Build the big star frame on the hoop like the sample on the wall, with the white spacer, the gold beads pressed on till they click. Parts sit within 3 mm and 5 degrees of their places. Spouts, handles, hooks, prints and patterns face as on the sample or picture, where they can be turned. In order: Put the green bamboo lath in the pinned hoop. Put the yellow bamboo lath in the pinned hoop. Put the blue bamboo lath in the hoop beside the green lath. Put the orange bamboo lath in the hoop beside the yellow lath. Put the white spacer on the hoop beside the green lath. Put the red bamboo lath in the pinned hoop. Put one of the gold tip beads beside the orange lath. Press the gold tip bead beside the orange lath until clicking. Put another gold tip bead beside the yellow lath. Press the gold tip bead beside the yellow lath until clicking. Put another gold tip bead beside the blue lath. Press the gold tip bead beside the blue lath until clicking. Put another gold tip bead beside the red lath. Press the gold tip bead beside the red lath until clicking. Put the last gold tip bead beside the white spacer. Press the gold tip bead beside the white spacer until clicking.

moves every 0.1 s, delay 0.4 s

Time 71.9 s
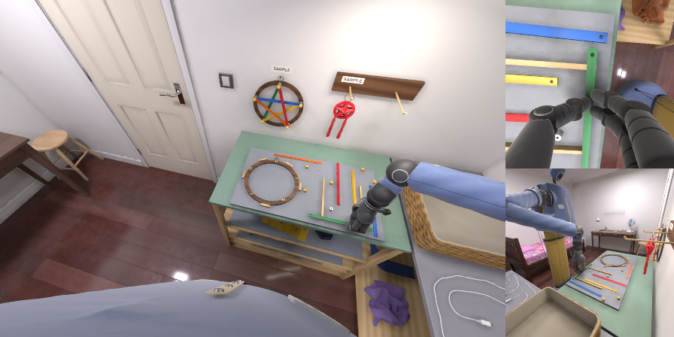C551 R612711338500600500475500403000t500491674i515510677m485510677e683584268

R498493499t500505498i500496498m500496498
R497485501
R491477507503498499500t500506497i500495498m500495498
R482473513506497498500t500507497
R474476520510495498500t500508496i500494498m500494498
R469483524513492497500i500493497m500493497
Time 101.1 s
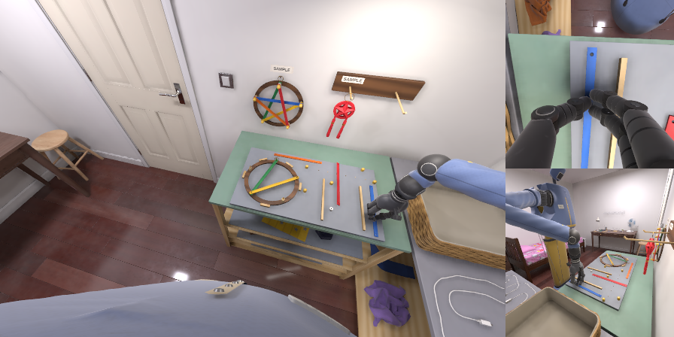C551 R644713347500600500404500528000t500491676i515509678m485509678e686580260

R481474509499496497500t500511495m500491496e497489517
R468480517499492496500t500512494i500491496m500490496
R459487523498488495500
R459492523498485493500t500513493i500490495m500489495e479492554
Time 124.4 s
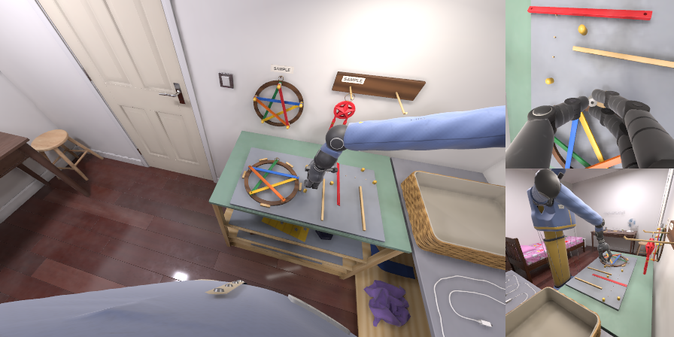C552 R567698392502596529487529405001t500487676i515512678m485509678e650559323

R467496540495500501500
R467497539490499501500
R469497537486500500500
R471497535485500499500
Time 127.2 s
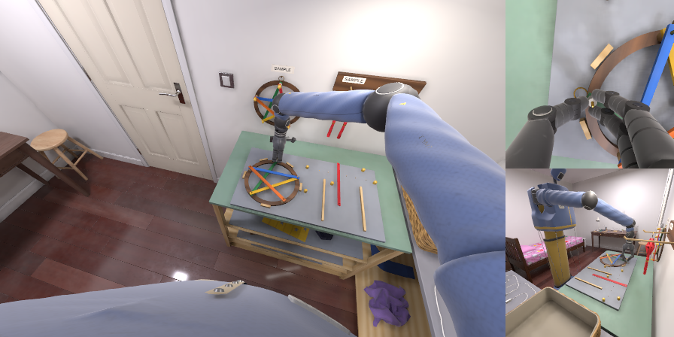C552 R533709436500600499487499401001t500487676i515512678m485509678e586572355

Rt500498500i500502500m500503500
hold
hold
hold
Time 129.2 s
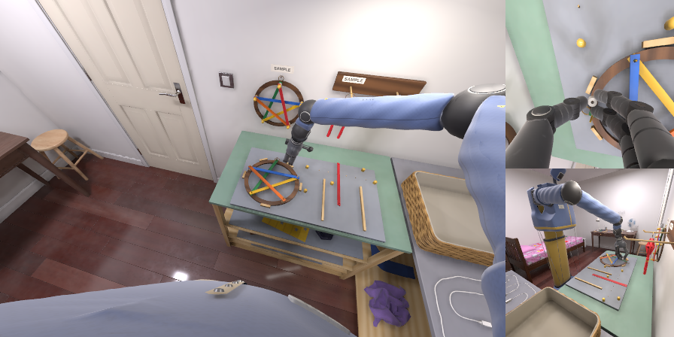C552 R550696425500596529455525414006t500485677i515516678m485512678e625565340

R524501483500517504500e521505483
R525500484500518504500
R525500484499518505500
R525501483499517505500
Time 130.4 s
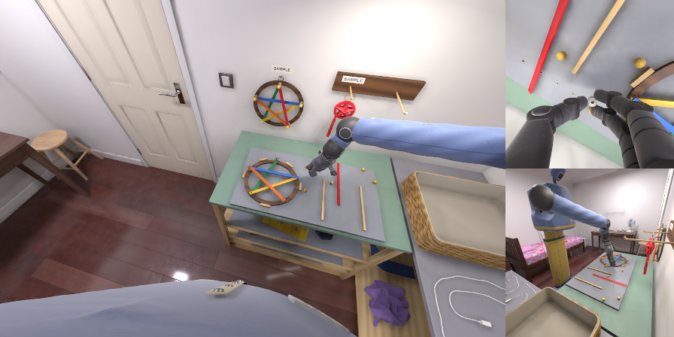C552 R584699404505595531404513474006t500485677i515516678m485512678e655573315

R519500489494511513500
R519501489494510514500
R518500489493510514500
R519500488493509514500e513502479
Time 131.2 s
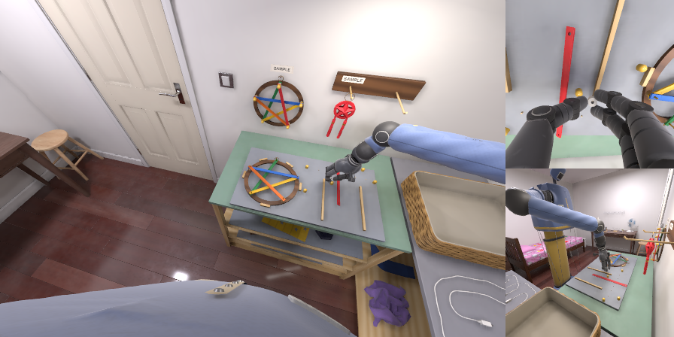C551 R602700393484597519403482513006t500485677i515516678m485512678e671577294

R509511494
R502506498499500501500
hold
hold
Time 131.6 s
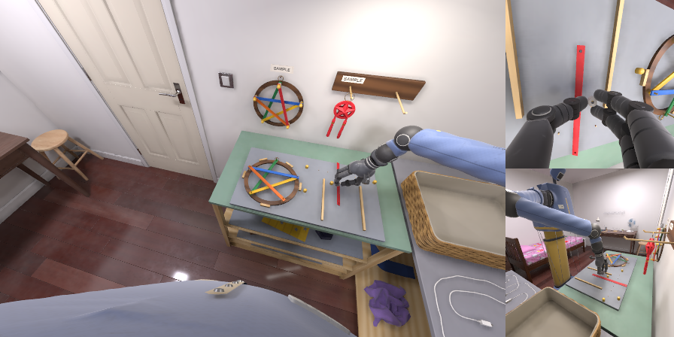C551 R612703388465593511410464523006t500485677i515516678m485512678e676579285

hold
hold
R497493500t500505500i500496500m500494500
R493488503501500498500
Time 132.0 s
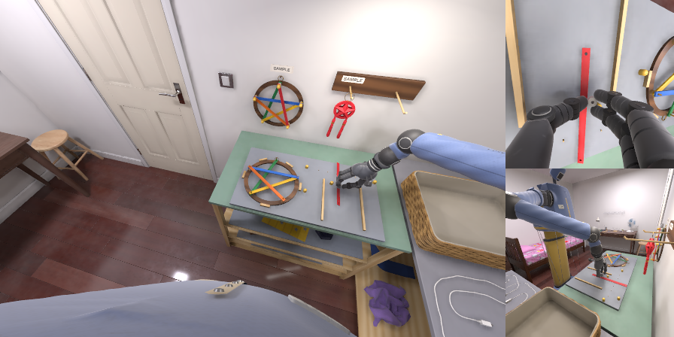C552 R613705387463592509411462524006t500485677i515516678m485512678e676581284

R483487509504500493500t500501500i500495500
R473490514506500488500t500499499i500495500
R469493515507500485500i500494500e486496526
R470495514507500484500i500494499e484495528
R472496513508499483500t500504499i500498499m500497499
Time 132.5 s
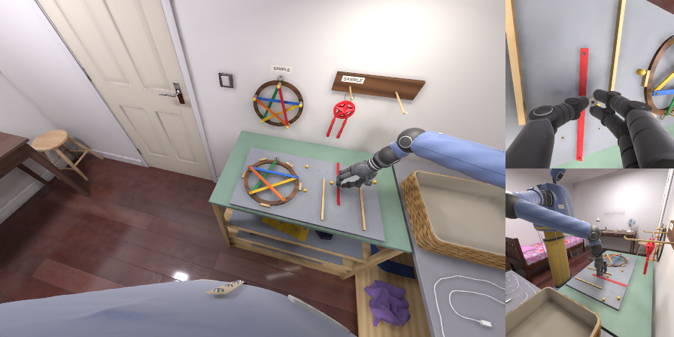C551 R612703387464593510410463524002t500487677i515515678m485510679e676580284

R473496514508499484500t500506498i500498498m500497498
R468496516508498485500
R463494519507496487500
R458494523505495492500m500499500e469501537
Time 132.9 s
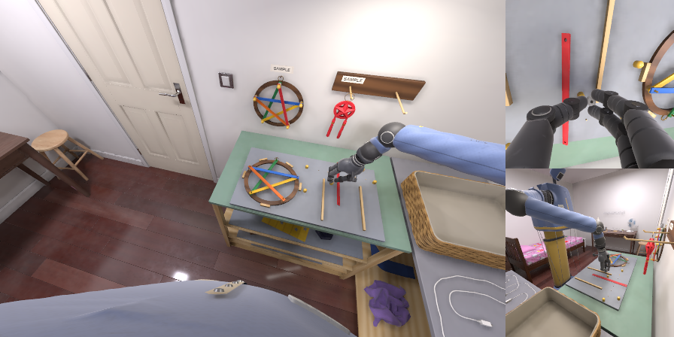C551 R601701394483597519404479521002t500485677i515511679m485507679e671578293

R455494526502494497500e469500535
R455494526501493499500e469501532
R454494526501493500500e469503529
R455495526501493500500e468502528
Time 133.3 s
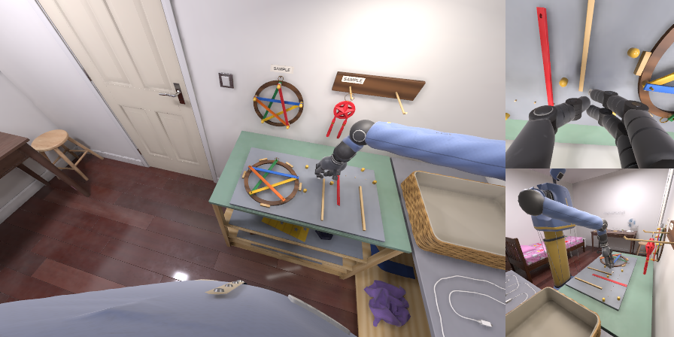C551 R589699401503596529401498516000t500490675i515510677m485505677e661578308

R455496526500493500500
R455496526496493500500
R457496526491494500500
R460496525487495499500
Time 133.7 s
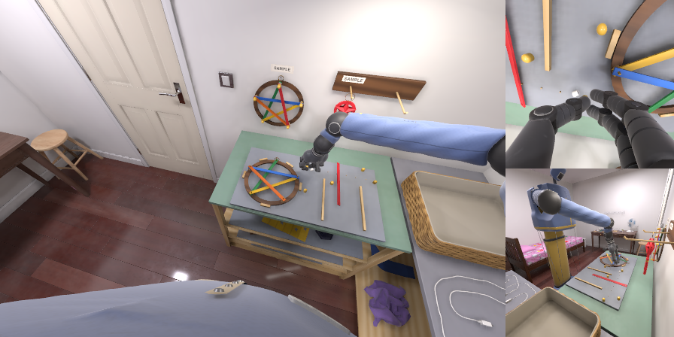C552 R570697413502595532400500506000t500490675i515509677m485505677e648578322

R462496523484495499500e432496538
R464497522485496499500e428496535
R467499521487498499500e427504529
R476503514491499499500e444509518
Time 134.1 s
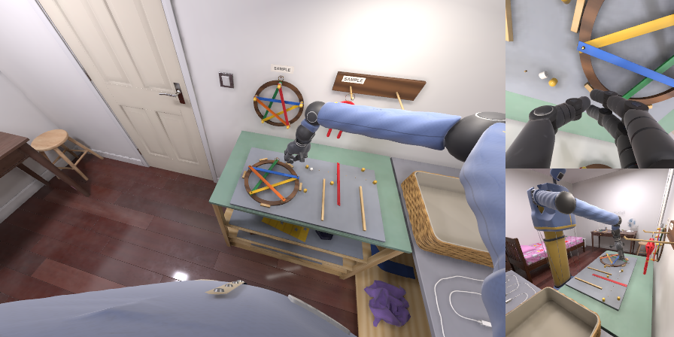C552 R551697424499597526400500496000t500490675i515509677m485505677e629578336

R486507506e466511510
R496505502499500499500
R499501499
hold
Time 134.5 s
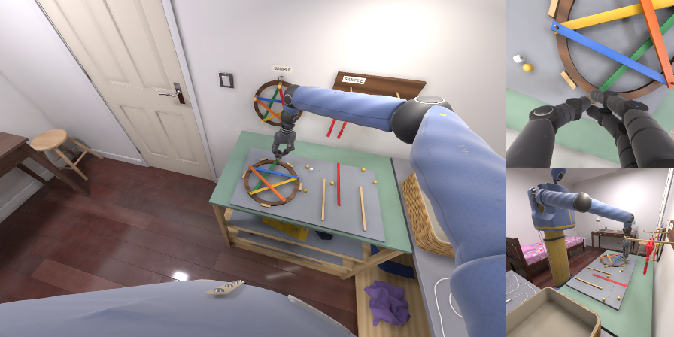C552 R537697433499600504400500490000t500490675i515509677m485505677e601577349

hold
R504497497501500500500
R511496495503498500500t500498500i500502500m500503500
R521493491507495500500t500492501i500508501m500510501
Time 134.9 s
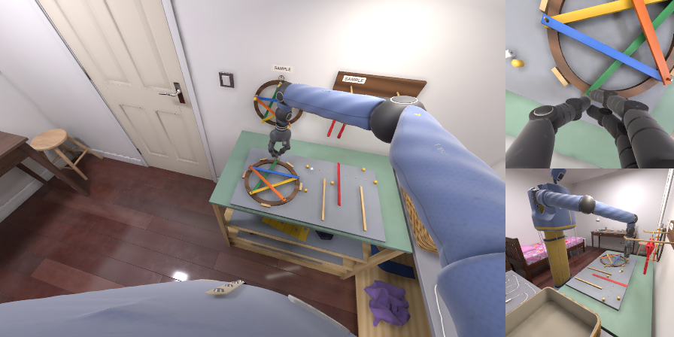C552 R534699435500600499401500490000t500490675i515509677m485505677e593579352

R527492488511492500500t500488501i500512501m500516501
R530494487513490500500t500489501
R529498487512488499500m500509500
R531501487508486497500
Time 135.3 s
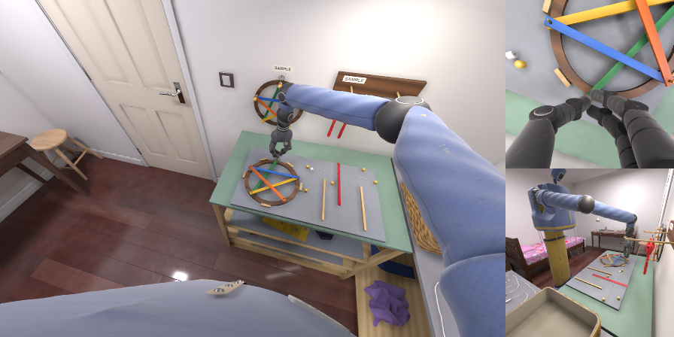C552 R536698434500600501401500489000t500490675i515510677m485505677e598579350

R534502487504485496500e532492483
R536504486500484496500
R537504486497484496500
R534504488493486497500
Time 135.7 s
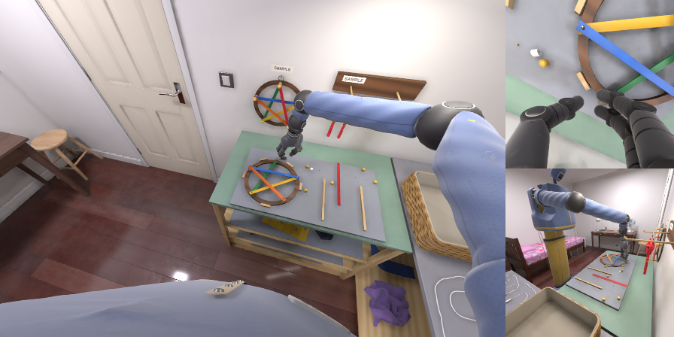C552 R548696430500598518403504475020t500478676i515521678m485520678e620577341

R530504490489487498500
R528506491487489499500
R527507491488491500500
R521508492491495500500
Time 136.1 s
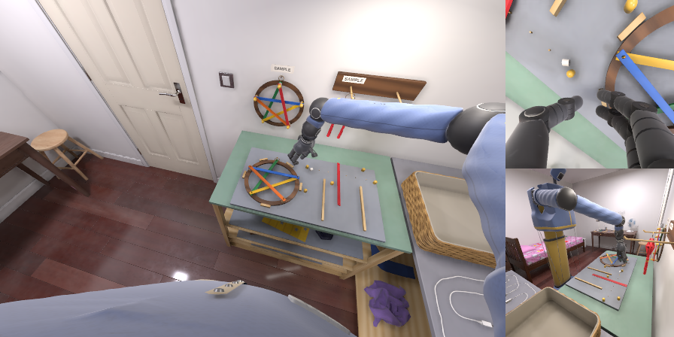C552 R564698424501598520412510453022t500477677i515521678m485522678e632573335

R512507494495498499500e492502505
R504504497
hold
R499499499500500500500
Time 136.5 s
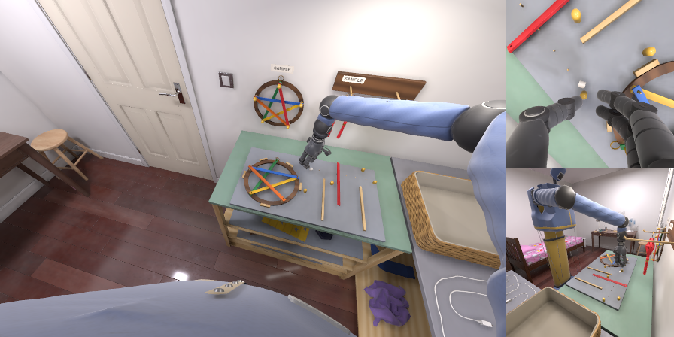C552 R577701420500600504422502438022t500477677i515521678m485522678e633571335

hold
R499500499
R496504497
R493508496
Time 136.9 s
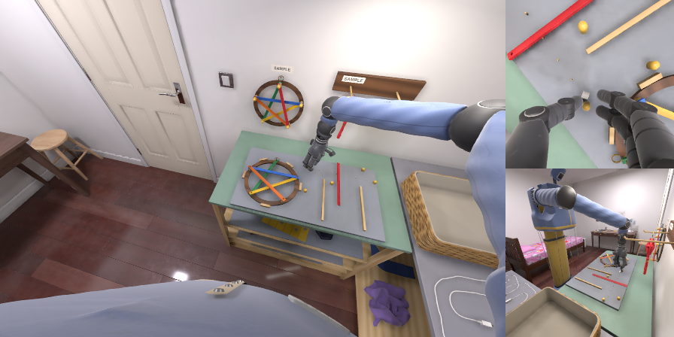C552 R580704419500600500423500436022t500477677i515521678m485522678e631572335

R492510496
R494511496500499500500
R497510497
R499507499
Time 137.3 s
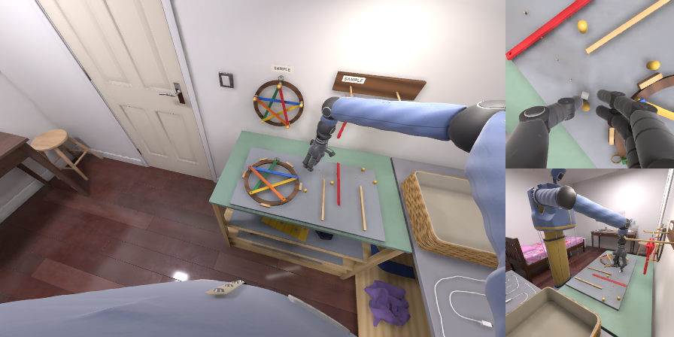C552 R580705419500600499423500436022t500477677i515521678m485522678e631572335

R500504500
R501503500
R502503500500500500500
R503503500t500497502
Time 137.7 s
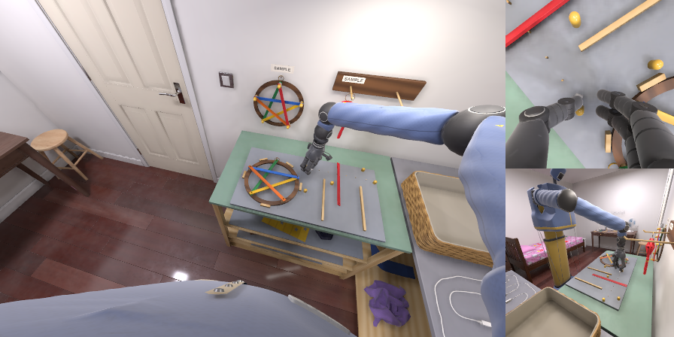C552 R578710417500600499424499435022t500477676i515521678m485522678e630575336

R504503500t500495502
R504503500t500493503
R504503500
R503504500t500491504
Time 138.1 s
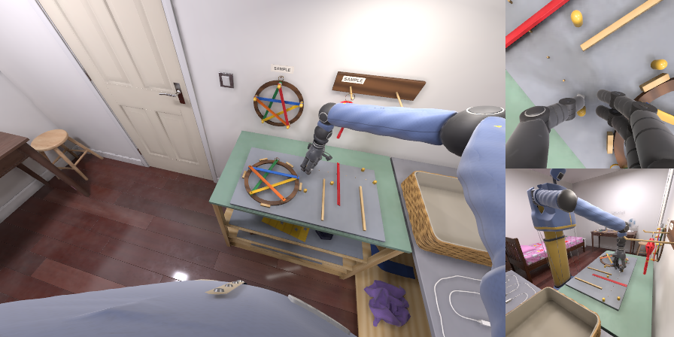C552 R579710418500600500424500435019t500480675i515521678m485522678e630576336

R502504500t500493503
R502502500t500496502
R502503499
R501501500
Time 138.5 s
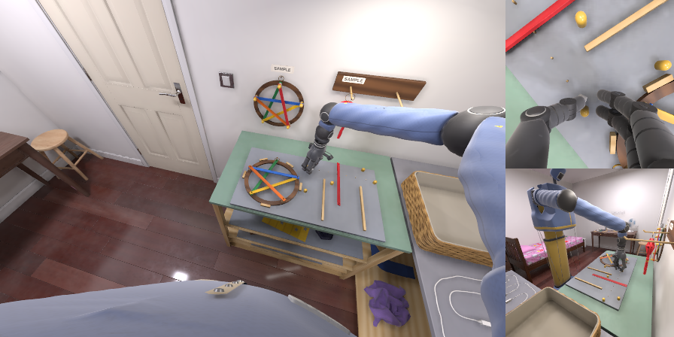C552 R581710419500600500424501435021t500478676i515521678m485522678e630576336

R502500501t500502499
R504498501t500503499
R503491500t500504498
R501484500500499500500t500504499
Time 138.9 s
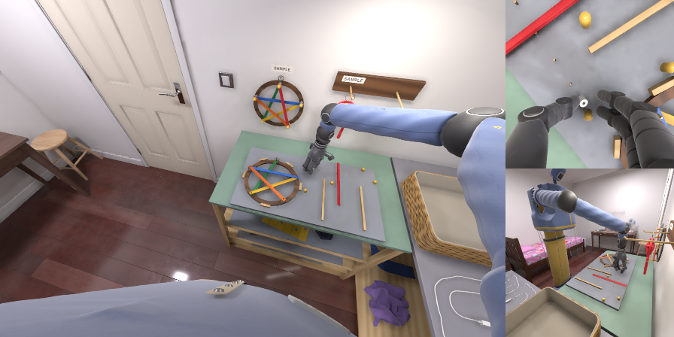C552 R582712419500600500424500435028t500471679i515521678m485522678e630576335

R502482501500494500500t500503499
R504484502500489500500
R506489503500488500500
R505494502500491500500
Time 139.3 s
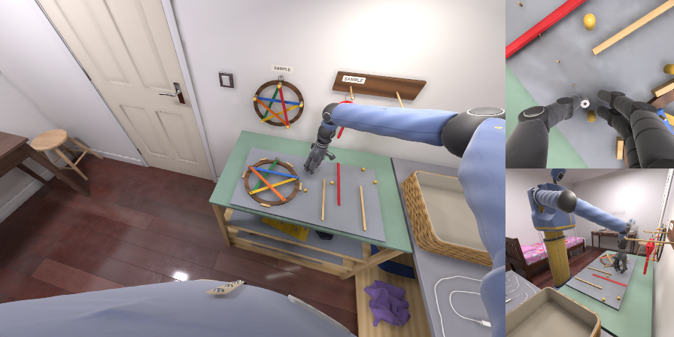C552 R584711420500600500424500435025t500474678i515521678m485522678e630576335

R503497501500495500500
hold
hold
hold
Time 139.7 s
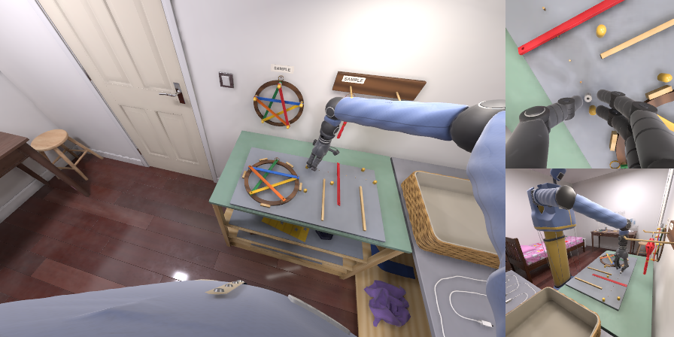C552 R586705421500600500433500426022t500477677i515521678m485522678e632571335

hold
R498497500500497499500
R497496501500492499500
R497495501500487500500e493493506
R497495501500483500500
R497495502500481500500
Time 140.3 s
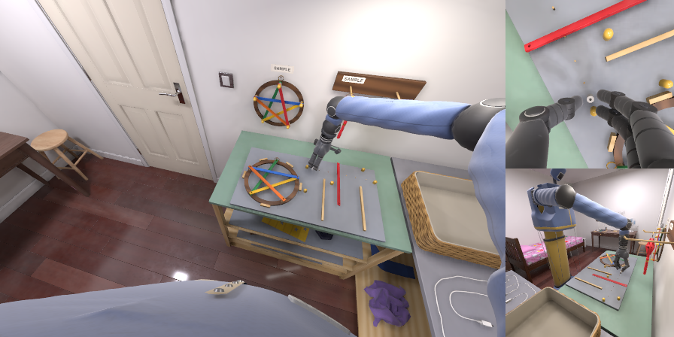C552 R587705421500600500436500423022t500477677i515521678m485522678e632570335

R497496501500481500500
R497497502500481500500
R497499501500481500500
R497501501500482500500
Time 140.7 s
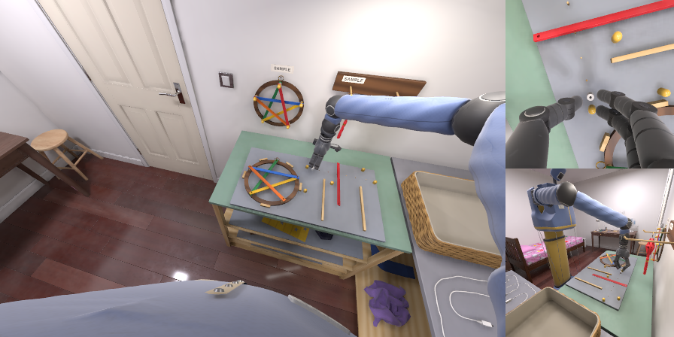C552 R586704422500600500451500413022t500477677i515521678m485522678e630567337

R498502500500482500500
R498502500500486500500
R499502499500490500500
hold
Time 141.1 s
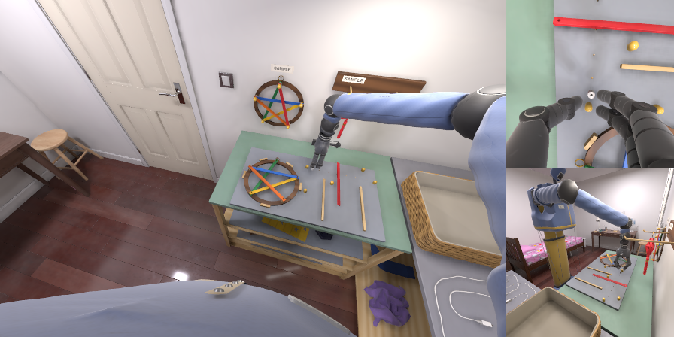C552 R585703423500600500478500402022t500477677i515521678m485522678e628564338

hold
hold
hold
R499503499
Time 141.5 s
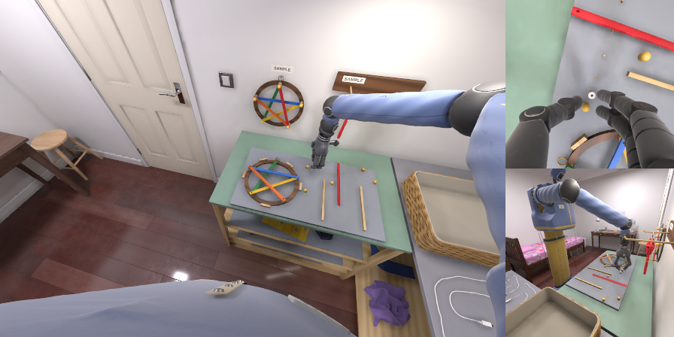C552 R585705423500600500499500400022t500477677i515521678m485522678e627563339

R499509499
R499514499
R498515500
R498513499
R498509499
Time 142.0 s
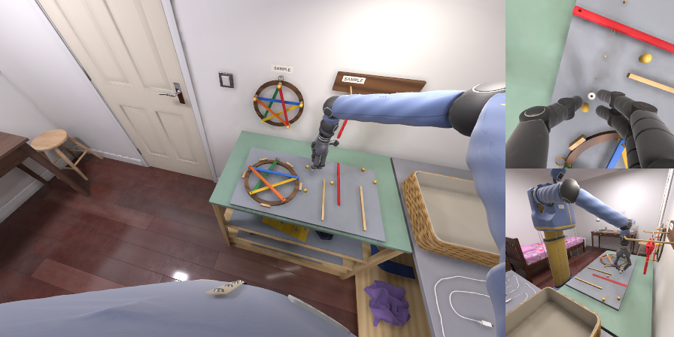C552 R585706423500600500500500400022t500477677i515521678m485522678e627563339

R499504499
hold
hold
hold
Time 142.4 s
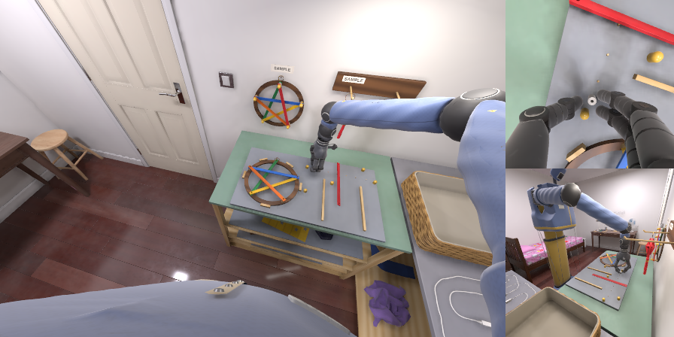C552 R585712423500600499500499400022t500477677i515521678m485522678e625568340

Rt500506500i500495500m500495500
hold
Rt500506500i500495500m500495500
Rt500506500i500494500m500495500
Rt500505500i500495500m500495500
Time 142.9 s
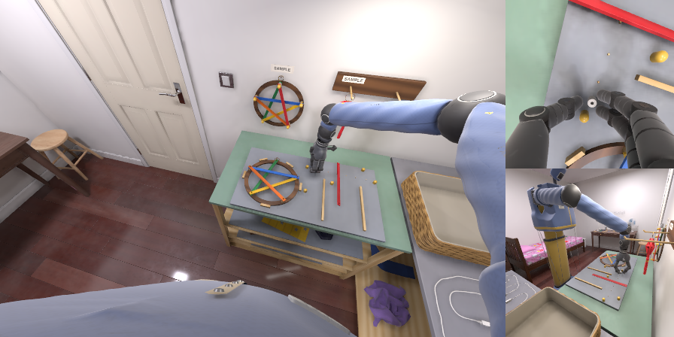C552 R585714423500600500500500400022t500477677i515521678m485522678e625569340

Rt500506500i500494500m500495500
Rt500506500i500494500m500495500
Rt500500499i500494500m500494500
Rm500493499
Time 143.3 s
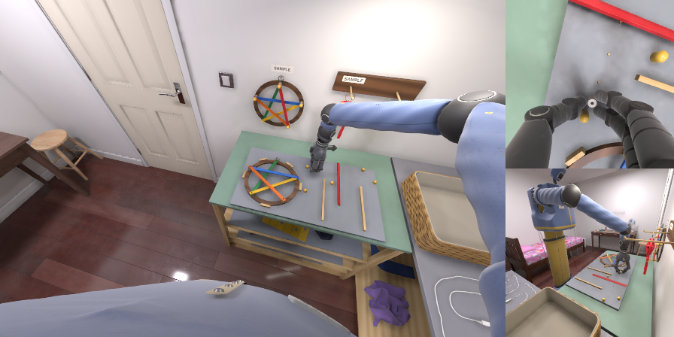C552 R585714423500600500500500400010t500484677i515516678m485516678e625569340

Rt500505498i500497498m500497498
Rt500508498i500498498m500498498
hold
Rt500506498
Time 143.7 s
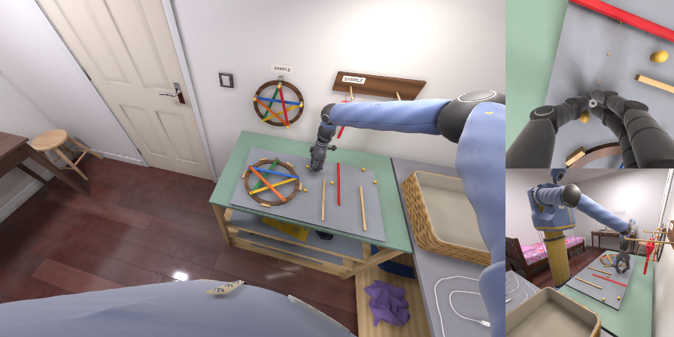C552 R585713423500600500500500400002t500487678i515511679m485513679e625569340

hold
hold
hold
hold
